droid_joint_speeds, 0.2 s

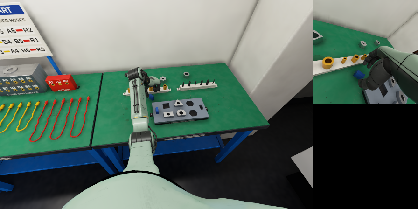R joints 16 38 72 -27 -85 46, 739 -276 70, 0 0 -100, 41 -91 0, 53, tips 20 20 149, 31 92 150, 8 92 150, -14 49 80. Torso joints 617. Base. Camera 100 -32 772, 58 -26 -77, -41 -91 0

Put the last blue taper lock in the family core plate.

[0.00, 0.01, -0.02, -0.01, -0.01, 0.01, 0.56, 0.000, 0.010, 0.000, 0.000, -0.010, 0.000, 0.000, -0.009, 0.000, 0.000, 0.000, 0.000, 0.000, 0.000, 0.000, 0.00]
